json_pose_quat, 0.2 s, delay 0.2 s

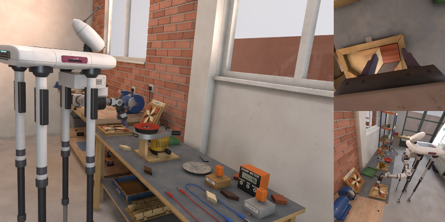R 726 314 73, 34 -10 -94, -26 -97 1, 66. Base. Camera -621 -1395 646, 72 66 -19, 68 -72 9
{"arm": {"position": [0.726, 0.314, 0.073], "rotation": [0.027, 0.975, -0.127, 0.178], "gripper": 0.066}, "base": [0.000, 0.000, 0.000]}

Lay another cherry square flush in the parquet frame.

{"arm": {"position": [0.727, 0.314, 0.188], "rotation": [0.025, 0.976, -0.127, 0.175]}}
